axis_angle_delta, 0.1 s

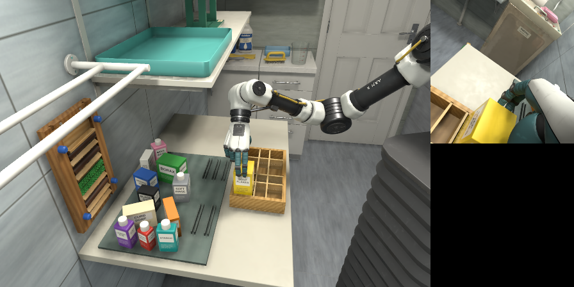R 460 -288 145, -3 5 -100, 37 93 3, 62, tips 15 8 124, 24 85 125, 6 85 125, -10 43 56, -22 42 51. Base. Camera 657 422 696, -13 -83 -54, -99 17 -2

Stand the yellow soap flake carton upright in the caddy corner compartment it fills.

position: -0.5 -0.2 -1.9; rotation: 0.62 -0.78 -0.09 1.4; gripper: 4.8; thumb: 0.1 1.9 -0.2; index: 0.0 -0.9 0.0; middle: 0.0 -0.9 -0.2; ring: 0.0 -0.1 0.0; little: 0.1 -0.1 0.1
